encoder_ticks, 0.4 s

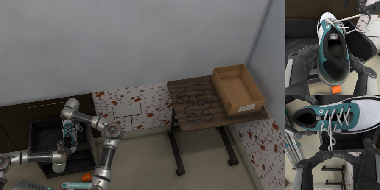R joints 105 39 -100 88 103 -91 59, 653 -284 550, -3 1 -100, 98 -19 -3, 0, tips 0 -9 128, 23 85 142, 0 6 131, -23 84 143. L joints 98 -8 -110 92 -153 68 14, 603 -184 470, 84 -34 -43, -38 -93 -1, 74, tips 0 48 145, 23 -41 147, 0 -43 146, -23 -48 147. Torso joints 187. Base. Camera -541 -318 2212, 60 -22 -77, -36 -93 -2
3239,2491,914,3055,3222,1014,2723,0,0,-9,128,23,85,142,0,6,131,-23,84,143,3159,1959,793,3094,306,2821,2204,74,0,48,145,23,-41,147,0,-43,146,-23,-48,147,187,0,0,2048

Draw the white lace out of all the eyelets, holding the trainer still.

3250,2561,923,3064,3216,983,2667,0,0,-2,124,23,78,145,0,-7,123,-23,89,140,3158,1958,793,3092,308,2820,2203,59,0,23,142,23,-28,145,0,-29,145,-23,-35,147,187,0,0,2048
